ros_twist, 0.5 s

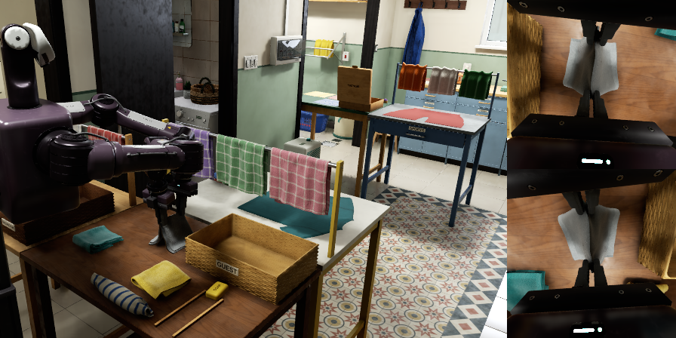R 466 26 105, 12 3 -99, 25 -97 0, 8. L 563 52 104, -13 -4 -99, -26 97 0, 6. Base. Camera -319 -1223 839, 66 67 -34, 72 -69 3

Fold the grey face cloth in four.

right_twist: {linear: {x: 0.021, y: -0.019, z: 0.055}, angular: {x: 0.00, y: 0.00, z: 0.44}}
right_gripper: {position: 0.006}
left_twist: {linear: {x: -0.003, y: 0.017, z: 0.055}, angular: {x: 0.00, y: 0.00, z: 0.44}}
left_gripper: {position: 0.007}
cmd_vel: {linear: {x: 0.000, y: 0.000}, angular: {z: 0.000}}
